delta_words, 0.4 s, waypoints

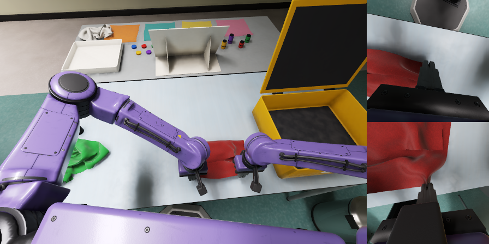R 226 643 173, 1 100 -7, 100 -1 6, 2. L 32 646 163, 1 100 -7, -100 0 -9, 2. Base. Head 6 57. Camera 706, 0 84 54, 100 0 0

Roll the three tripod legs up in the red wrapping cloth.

R up 29 away 34 tipnear 5 tipright 1 close 1 L left 3 up 26 away 29 tipnear 5 tipright 1 close 1 B500500500 E499499
